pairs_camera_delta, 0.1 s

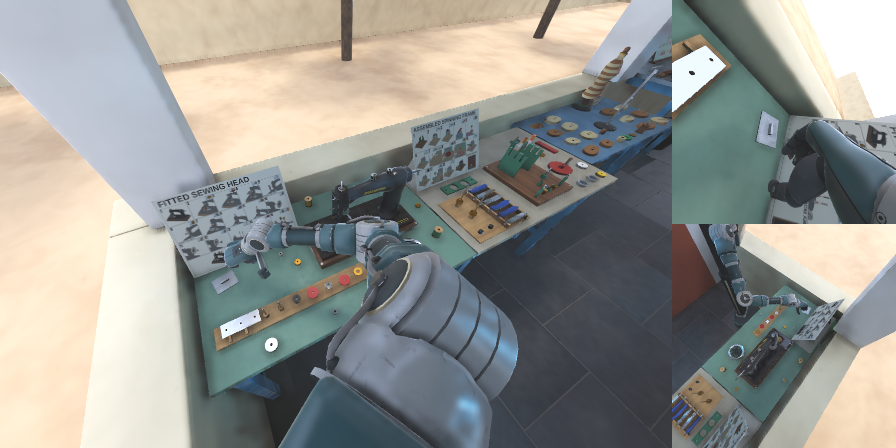R -318 137 818, -9 35 93, -96 23 -17, 26, tips 15 18 124, 15 75 125, 6 44 74, -10 40 66, -21 39 59. Base. Head -57 50. Camera 797, 0 -64 -77

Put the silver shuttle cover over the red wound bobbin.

position x=-42 y=+24 z=-17 rotation rx=-0.6 ry=-9.0 rz=-10.1 grip=+1 thumb thumb_x=+0 thumb_y=+0 thumb_z=+0 index index_x=+0 index_y=+0 index_z=+0 middle middle_x=+0 middle_y=+0 middle_z=+0 ring ring_x=+0 ring_y=+0 ring_z=-1 little little_x=+1 little_y=+0 little_z=+0 | base forward=+0 left=+0 turn_left=+0.0
